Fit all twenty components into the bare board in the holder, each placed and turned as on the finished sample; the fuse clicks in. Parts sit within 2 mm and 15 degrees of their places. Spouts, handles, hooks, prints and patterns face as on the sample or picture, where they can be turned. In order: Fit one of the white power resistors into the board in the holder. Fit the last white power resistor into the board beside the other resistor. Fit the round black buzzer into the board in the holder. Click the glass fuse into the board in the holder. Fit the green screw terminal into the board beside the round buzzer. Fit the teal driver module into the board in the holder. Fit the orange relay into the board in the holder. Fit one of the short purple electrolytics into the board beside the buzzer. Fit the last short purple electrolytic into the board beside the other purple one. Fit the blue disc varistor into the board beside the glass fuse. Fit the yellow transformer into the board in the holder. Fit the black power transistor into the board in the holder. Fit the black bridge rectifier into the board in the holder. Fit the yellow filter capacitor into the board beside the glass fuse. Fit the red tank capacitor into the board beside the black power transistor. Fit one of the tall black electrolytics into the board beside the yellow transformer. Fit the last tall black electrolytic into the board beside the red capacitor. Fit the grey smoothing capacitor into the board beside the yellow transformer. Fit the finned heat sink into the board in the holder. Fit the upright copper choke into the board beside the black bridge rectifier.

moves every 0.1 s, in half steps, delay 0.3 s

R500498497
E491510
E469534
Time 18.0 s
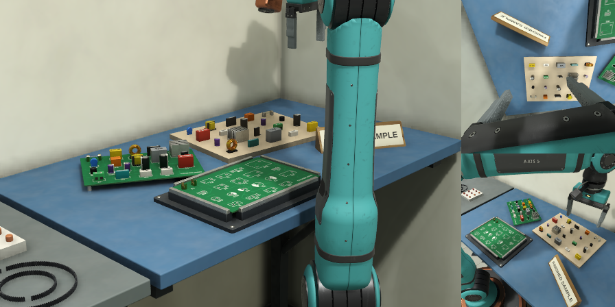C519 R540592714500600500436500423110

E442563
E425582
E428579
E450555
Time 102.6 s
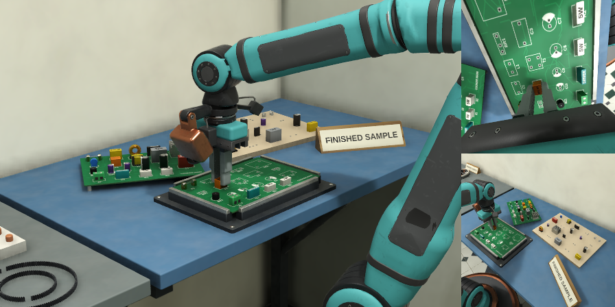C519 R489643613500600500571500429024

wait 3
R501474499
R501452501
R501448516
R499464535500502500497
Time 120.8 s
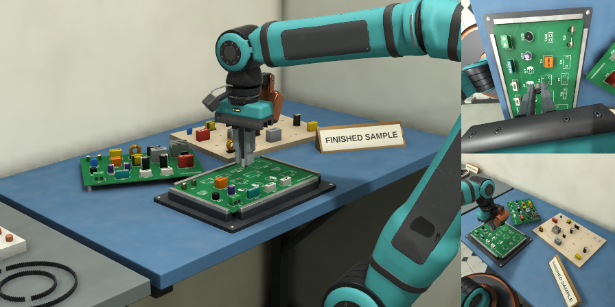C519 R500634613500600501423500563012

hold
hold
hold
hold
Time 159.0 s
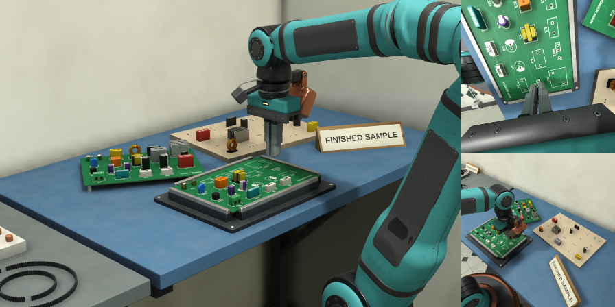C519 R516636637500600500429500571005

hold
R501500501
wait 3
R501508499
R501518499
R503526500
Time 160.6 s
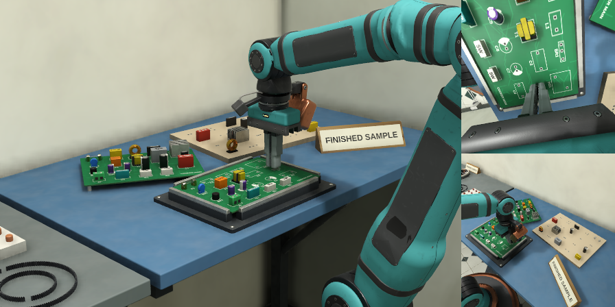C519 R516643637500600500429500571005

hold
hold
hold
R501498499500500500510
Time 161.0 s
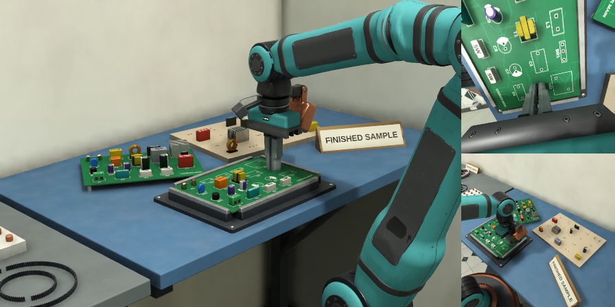C519 R516645637500600500429500571005

R501498499500500500507
hold
hold
hold
hold
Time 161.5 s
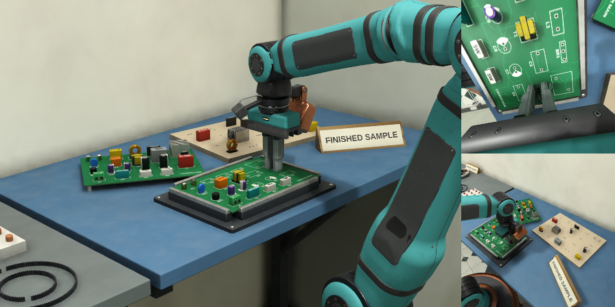C519 R516644637500600500429500571012

R500474500
R500452503
R497448517
R492462537499500501503
R483478571499502501500
R473486600500504500500
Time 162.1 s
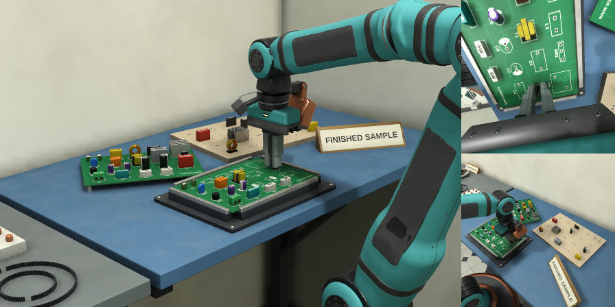C519 R516640637500600500429500571012

R467492625500506500500
R463496638500506500500
R463500645500506500500
R465500645501506499500
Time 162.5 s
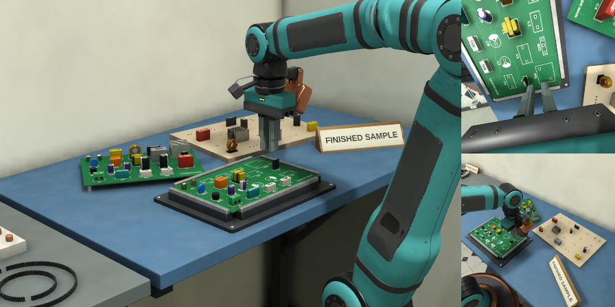C519 R513636650500600500430500572015

R465500647501506499500
R463498645
R463498647501506501500
R462498645501506501500
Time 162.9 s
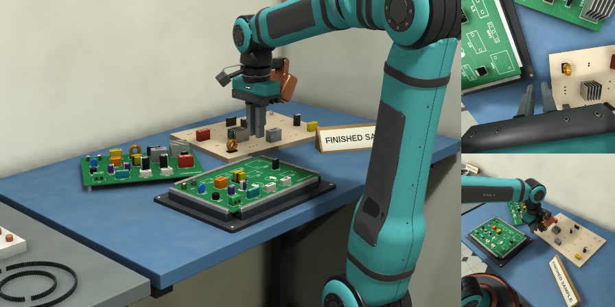C519 R506636675500600499433501574015

R462500644502506501500
R463504642502506501500
R464510637503506500500
R468514627503506500500
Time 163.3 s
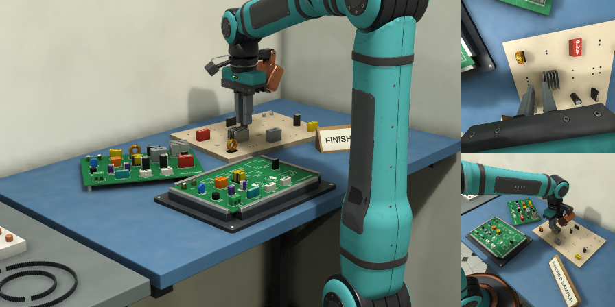C519 R500636700500600499435501576015

R475516601
R481514572500504500500
R490508538
R495502516
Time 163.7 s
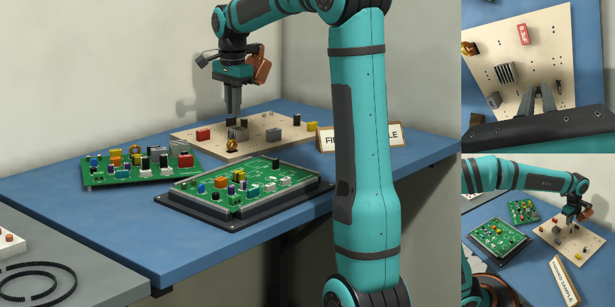C519 R494637721500600500438500578015

hold
hold
hold
hold
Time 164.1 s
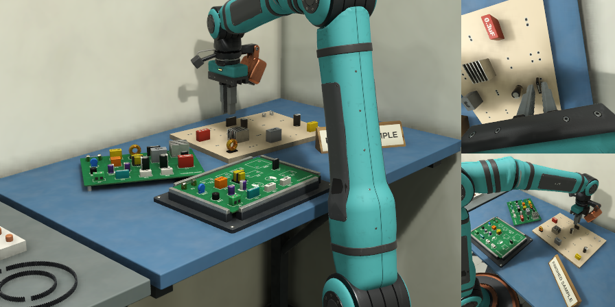C519 R492640731500600499439501579015

hold
R499496494
hold
R499496494
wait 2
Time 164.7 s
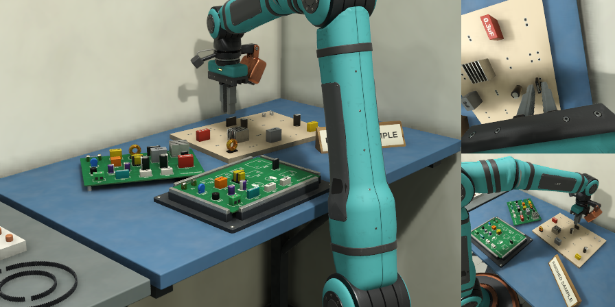C519 R492640731500600500439500579015

R501512496
R501526496
R501534496
R500532497
R500526497
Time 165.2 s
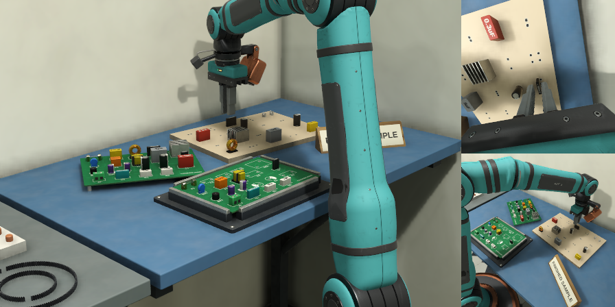C519 R492642730500600499439501579015

R501522498
R501516498
R501510498
R500504497
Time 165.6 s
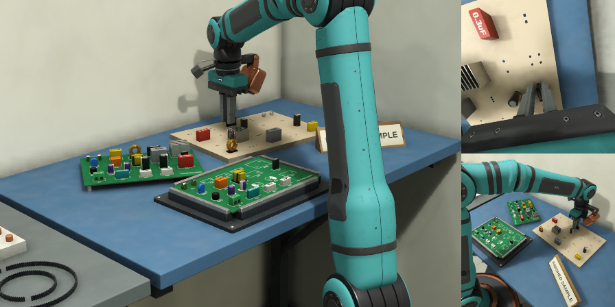C519 R492647730500600500439501579015

hold
R500498497500500500485
hold
hold
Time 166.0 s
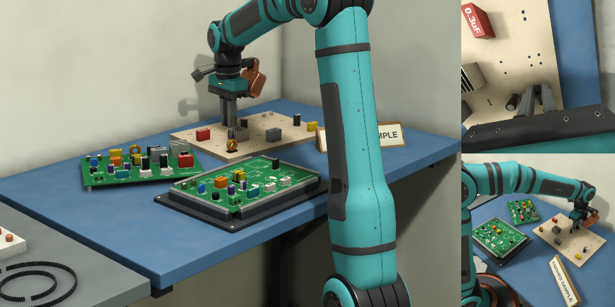C519 R492649730500600500439500579015

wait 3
R500500497501500498500
R500500497502500497500
R500502497504500495500
R501504498505500494500
R501504498506500492500
R501504498507500490500
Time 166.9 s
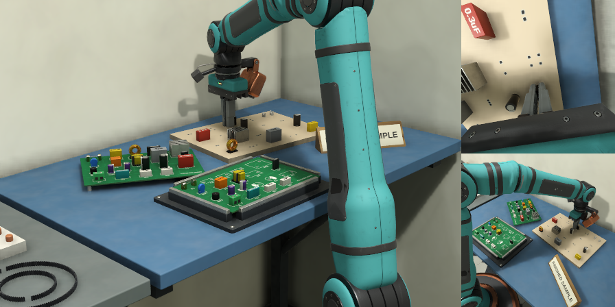C519 R492649731500600500439500579005

R501504498509500489500
R501504498510500487500
R501504498510500487500
R501504498511500486500
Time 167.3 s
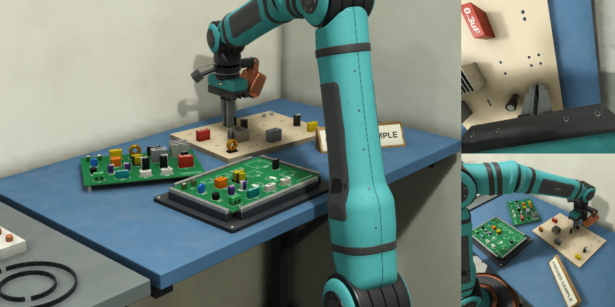C519 R492649731501600500439500579005

R501504498511500486500
R501504498511500486500
R501504498511500486500
R501504498511500486500
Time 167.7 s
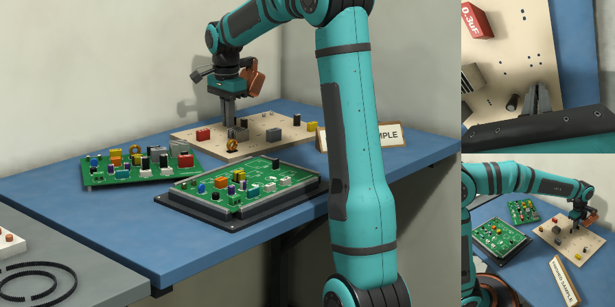C519 R492649731503600502439500579005

R501504498511500486500
R500504497511500486500
R500504497511500486500
R500504497511500486500
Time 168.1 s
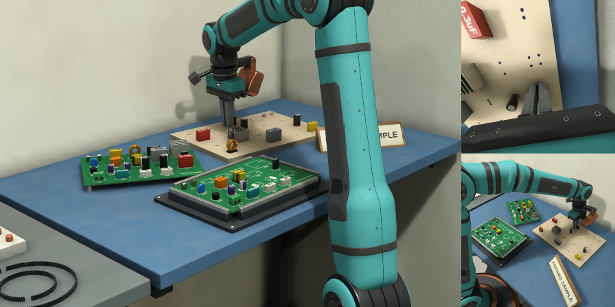C519 R492648731506600505439500579005

R501504498511500486500
R501504498511500486500
R501504498511500486500
R501504498511500486500
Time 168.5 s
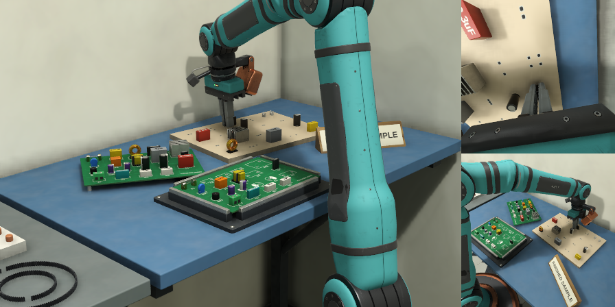C519 R492648731509599507439500579005

R500504497511500486500
R500504497511500486500
R500504497511500486500
R500504497511500486500
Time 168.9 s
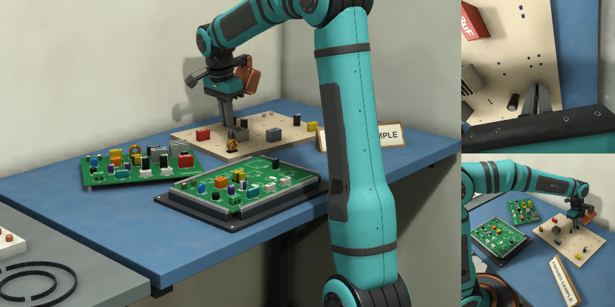C519 R492648730512599509439500579005

hold
R500504497510500487500
R500504497510500487500
R500504497511500486500
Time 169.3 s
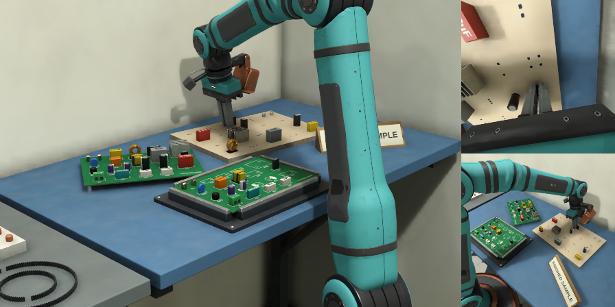C519 R492648730515598512439500579005

hold
R500504497510500487500
R500504497510500487500
R500504497510500487500
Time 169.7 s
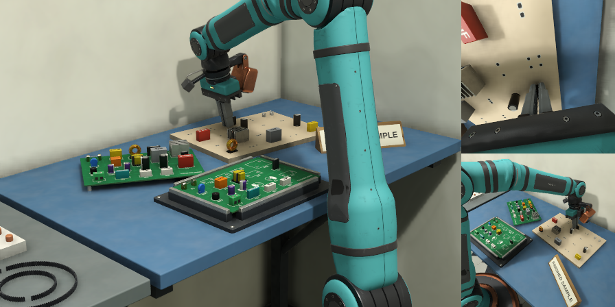C519 R492648730518597514439500579005

R500504497511500486500
hold
R500504497510500487500
R500504497510500487500
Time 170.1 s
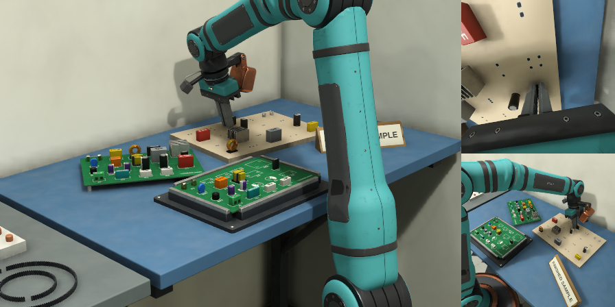C519 R492648730521596516439500579005

R500504497510500487500
R500504497510500487500
R500504497510500487500
R500504497510500487500
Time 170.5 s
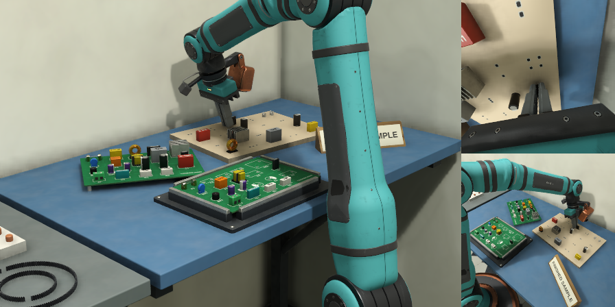C519 R492648730524595519439500579005

R500504497510500487500
R500504497510500487500
R500504497510500487500
R500504497510500487500
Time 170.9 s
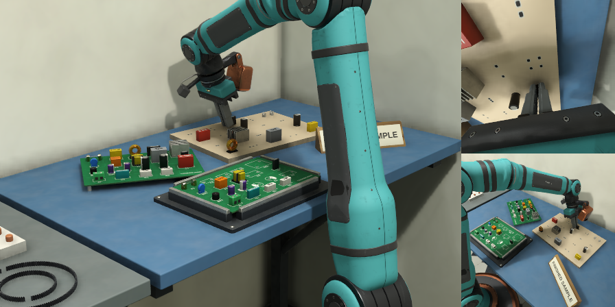C519 R492648730527594521439500579005

R500504497510500487500
R500504497510500487500
R500504497510500487500
R500504497510500487500
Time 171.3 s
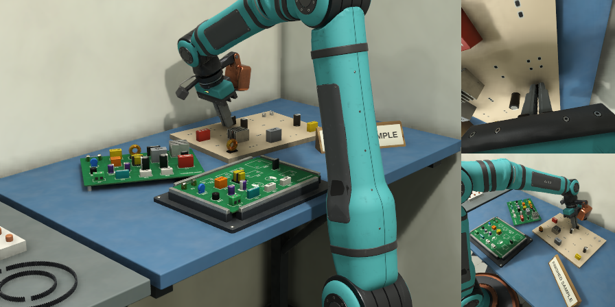C519 R492648730530593523439500579005

hold
hold
hold
R500504497505500494510
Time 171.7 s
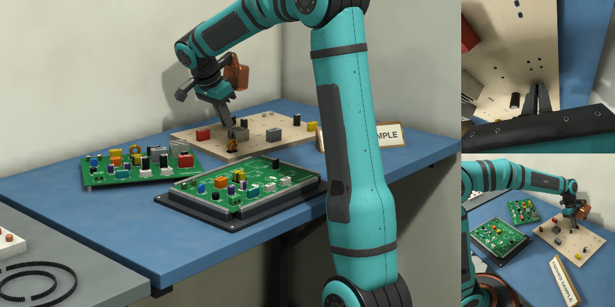C519 R492648730533591525439500579005

R500502497504500495506
R502500497496500505500
R502500497487500517500
R502500497479500527500
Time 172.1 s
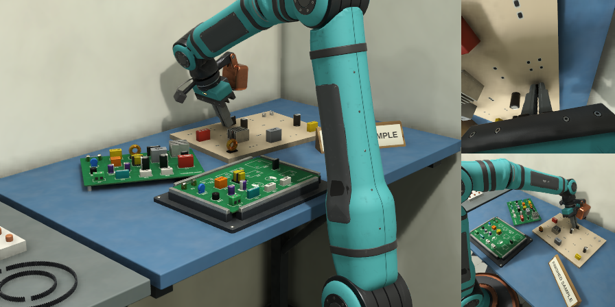C519 R491648730534590527439500579014

R503500500477500530500
R502500501477500530500
R502500501477500530500
R501500498476500532500
